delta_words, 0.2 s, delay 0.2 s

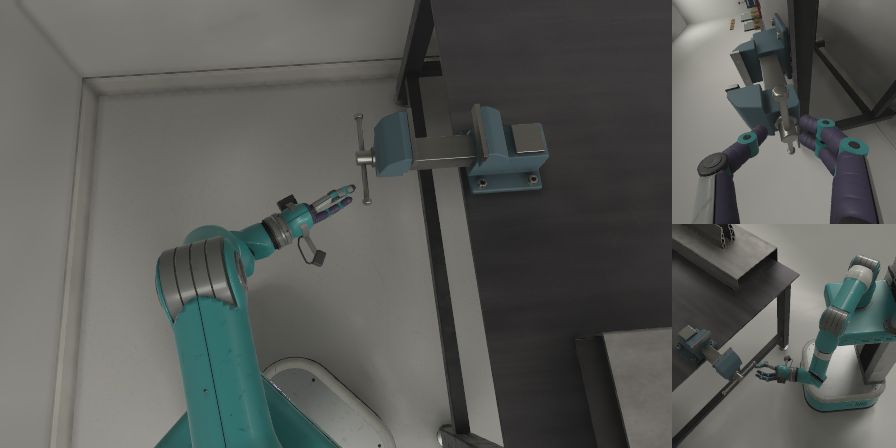R 21 801 303, 84 12 53, -19 98 7, 30, tips 0 -23 122, 10 22 123, -10 21 123. Camera 1582, 1 96 29, 100 -1 0

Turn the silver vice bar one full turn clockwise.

R right 7 down 1 away 1 tipnear 5 ccw 1 tipright 3 open 1t500500500i500500500m500500499
